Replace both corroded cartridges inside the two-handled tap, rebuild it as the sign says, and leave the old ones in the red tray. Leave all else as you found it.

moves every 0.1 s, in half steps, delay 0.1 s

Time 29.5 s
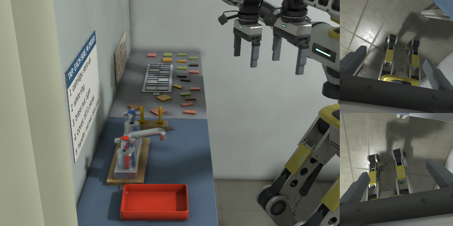C526 R560625609500600500467500595110e554582680 L579608546500600500467500594110e625566492

hold
B504500502
B513500508
B526500517
B539501524
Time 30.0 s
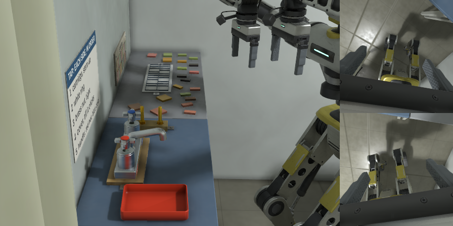C526 R557625607500600500466500594110e552582679 L577607544500600500465500594110e624566491

B550502530
B557502535
B560502538
R499500498 B561502538
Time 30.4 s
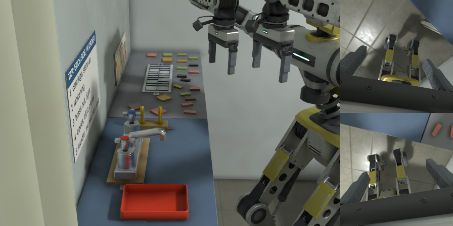C526 R536625590500600500457500590110e526582662 L562608529500600500456500590110e615566482

L502500499 B560502537
B555502534
B547501530
B537501524
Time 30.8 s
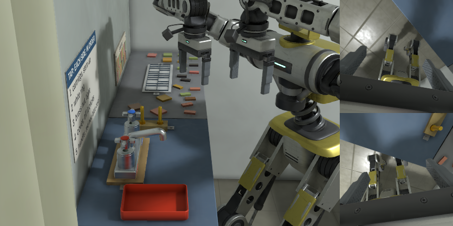C526 R514625567501600500447500585110e495581638 L546608510500600500447500585110e604566469

B526501516
R502500503 L501498502 B513500508
hold
hold
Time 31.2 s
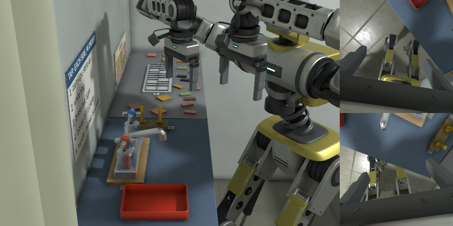C526 R506626559501600500444500583110e482582626 L541608503500600500443500582110e600566463

L501500502
hold
hold
hold
R477506504500514500490 L497500474
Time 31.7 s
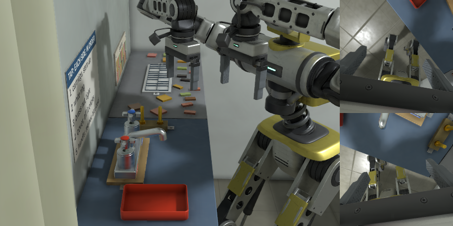C526 R507625559500600500444500583110e482582626 L542608504500600500443500582110e600566463

R451512507500528500480 L492500447
R427516510500532500500 L489500421
R412520512501532502489 L487500406
R408526512501530502500 L488500399
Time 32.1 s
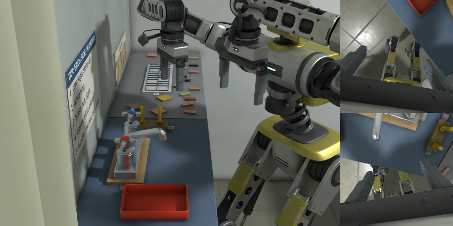C526 R497628561500600500458500591090e482585630 L540607493500600500443500582110e602569460

R408530512500530500500 L487500397e513520486
R410536513500532500500 L485500398e508514491
R419544512499532503500 L486500400
R442548508499532503500 L488500399
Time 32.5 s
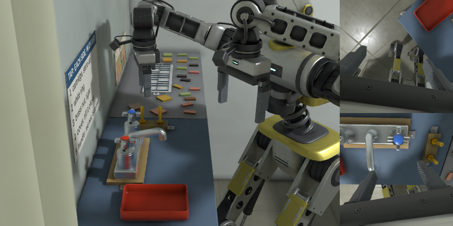C526 R477634563501600500481500598079e481591634 L537607471500600501443500582110e604574456

R465544504500530500500e499512505 L487500401
R485526502500518500500 L489500416
L489500437
R500500500 L494500466
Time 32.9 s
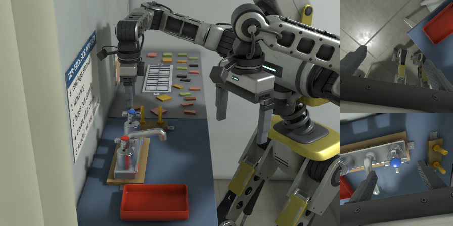C526 R468643565500600500501500600079e480594635 L535608450500600501443500582110e602577455

hold
hold
hold
hold
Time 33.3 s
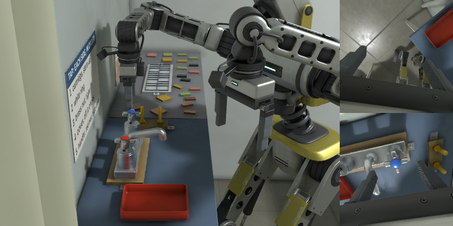C526 R468643565500600500501500600079e480594635 L534608445500600500443500582110e601578455

hold
R502526499
R502552496
R501560497500502500500
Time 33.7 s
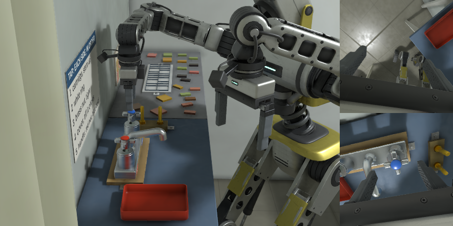C526 R468647565500600500501500600079e480595635 L534608445500600500443500582110e601578455

R500554500
R501538502
R500520500
R500508500
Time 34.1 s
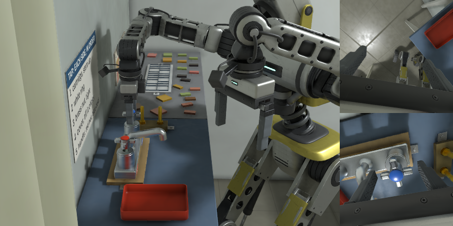C526 R468657564500600500502500600079e479599635 L534608445500600500443500582110e601578455

L499500498
hold
R500500500500500500460 L500500500
R500500500500500500460
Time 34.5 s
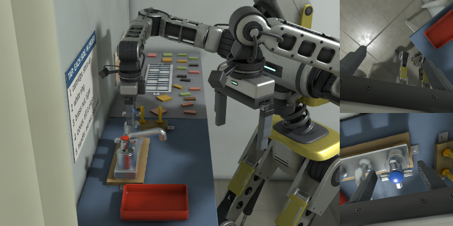C526 R468658564500600500502500600079e479599635 L534608445500600500443500582110e601578455

R500500500500500500460
R500500500500500500490
R500500500500500500490
R500500500500500500490
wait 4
R500482500
R500462500
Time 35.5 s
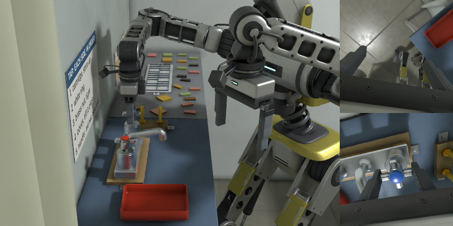C526 R468657565500600500502500600057e479599635 L534608445500600500443500582110e601578455

R499446498e504476500
R503440498e505472497
R521434492
R543438487
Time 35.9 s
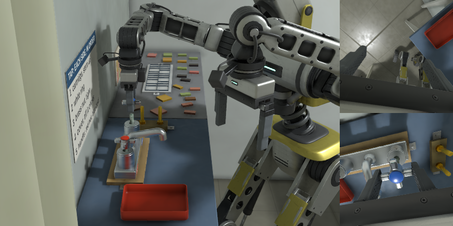C526 R469646564500600500502500600057e480595635 L534608445500600500443500582110e601578455

R566464478
R583492473
R591510470
R591522470e495484464
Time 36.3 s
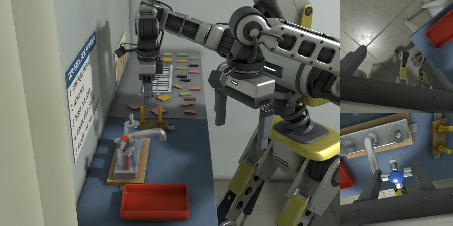C526 R484640559499600500502500600057e480591631 L534608445500600500443500582110e601578455

R585538472e494490457
R577550474e492500454
R566564478e491510452
R554576482
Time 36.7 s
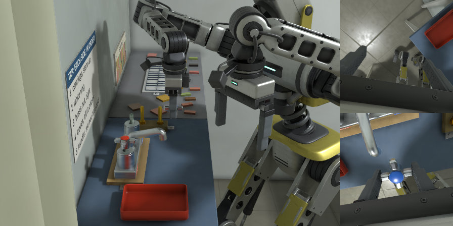C526 R502649553500600500502500600057e479589622 L534608445500600500443500582110e601578455

R541586488
R529590490
R517590493
R510584497
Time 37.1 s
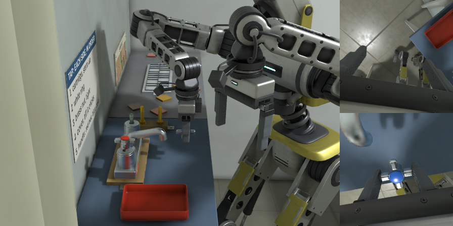C526 R511668550500600501502499600057e476595612 L534608445500600500443500582110e601578455

R504564500e495528487
R500544500
R498528501
R500518500
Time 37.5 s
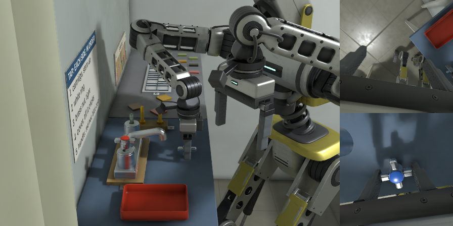C526 R511681550500600500502500600057e475603608 L534608445500600500443500582110e601578455

R500510500
hold
hold
R500506500500500500523
hold
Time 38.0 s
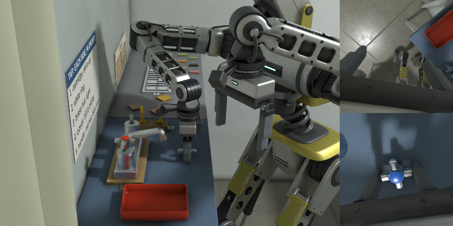C526 R511682550500600500502500600057e475604607 L534608445500600500443500582110e601578455

hold
hold
R500498500
hold
hold
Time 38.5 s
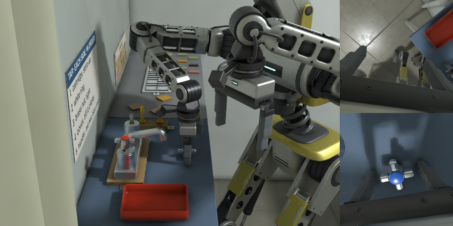C526 R511683550500600500502500600080e475604607 L534608445500600500443500582110e601578455

R500464500
R498428501
R494410501
R487406505500500500491
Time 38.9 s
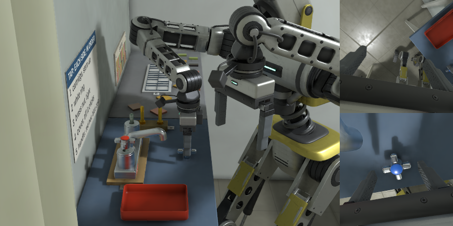C526 R511673550500600500502500600080e475600609 L534608445500600500443500582110e601578455

R471408510e511454542
R455414514e512464549
R436428521e511480556
R420444525e511492558
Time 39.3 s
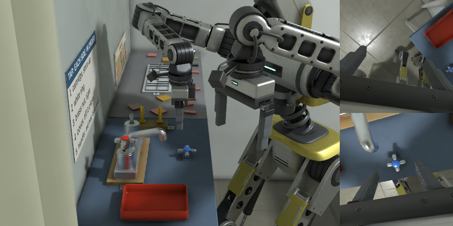C526 R503653553500600500502500600071e478591618 L534608445500600500443500582110e601578455

R410462529
R405478532
R401492532
R405510532
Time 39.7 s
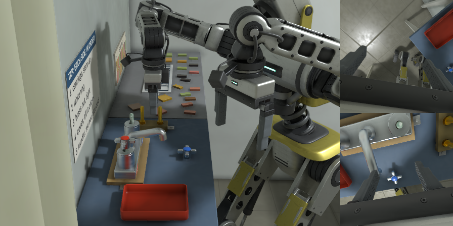C526 R483646559500600500502500600071e480592630 L534608445500600500443500582110e601578455

R423540526
R446570518
R473592509e495528503
R492594502
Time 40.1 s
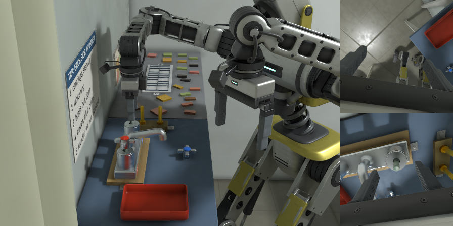C526 R468656564500600500502500600071e480598635 L534608445500600500443500582110e601578455

R500564500
R502530499
hold
R500502500
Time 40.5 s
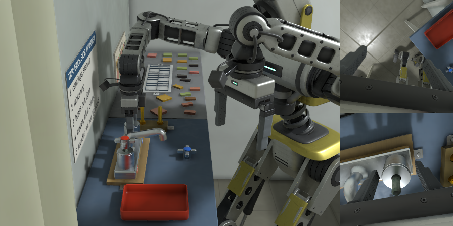C526 R468668564500600500502500600071e479602635 L534608445500600500443500582110e601578455

R500500500500500500460
R500500500500500500460
R500500500500500500460
R500500500500500500490
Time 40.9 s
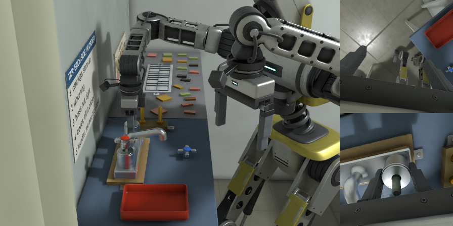C526 R468668564500600500502500600049e479602635 L534608445500600500443500582110e601578455

R500500500500500500490
R500500500500500500490
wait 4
R500482500
R500462500
R500436500
R500426500
R500420500
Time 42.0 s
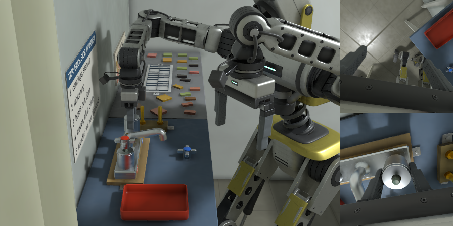C526 R468661564500600500502500600049e479600635 L534608445500600500443500582110e601578455

R503416501e507466496
R515410503e510462501
R534414506e511466503
R565444513e511478512
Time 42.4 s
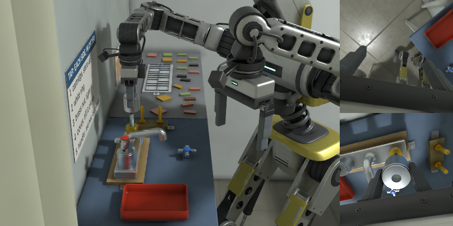C526 R469642565500600500502500600049e481593636 L534608445500600500443500582110e601578455

R593480518e511488519
R601516518e508500521
R595544517e504508514
R581570516e498518508
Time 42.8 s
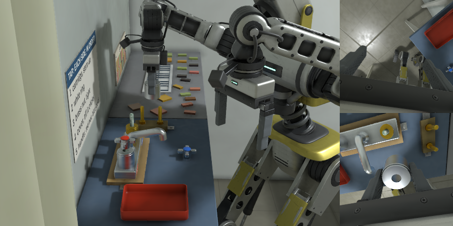C526 R487636568499600500502500600049e483590639 L534607445500600500443500582110e601578455

R564588511e492526502
R546600508e489534493
R531606505e487536489
R518604503
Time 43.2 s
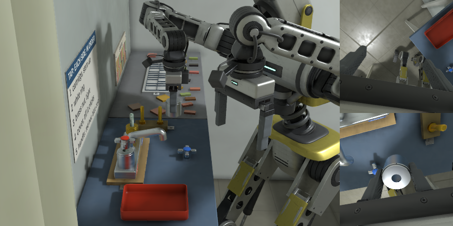C526 R502654571500600500502500600049e482595639 L534608445500600500443500582110e601578455

R510596501
R503572501
R500546500
R500528500
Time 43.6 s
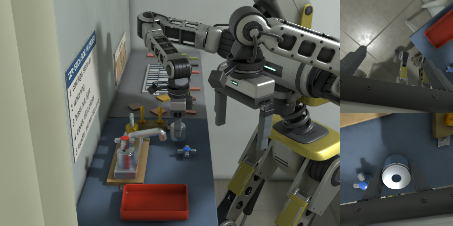C526 R504675571500600500502500600049e479603636 L534608445500600500443500582110e601578455

R500518500
hold
R500502500
hold
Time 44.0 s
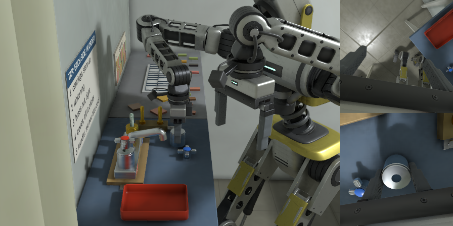C526 R504679571500600500502500600049e479605636 L534608445500600500443500582110e601578455

hold
R500502500500500500523
hold
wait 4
R498466501
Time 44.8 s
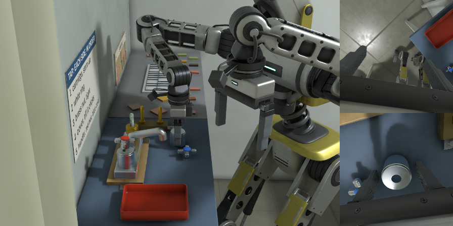C526 R504679571500600500502500600072e479606636 L534608445500600500443500582110e601578455

R498436501500506500500e509466511
R499438498500544500500e507470508
R497456499500584500500e506480506
R493464500500600500500e506482506
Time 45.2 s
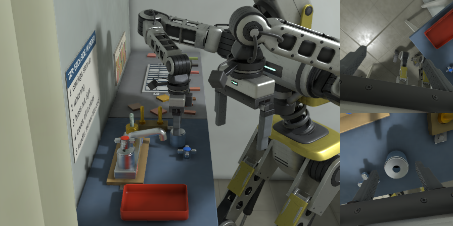C526 R504669571500600500516500599072e480601638 L534608445500600500443500582110e601578455

R489462497500604500487e506480506
R484464496500606500500e505486504
R477468497500604500500e506486506
R473472497500604500500e506486506
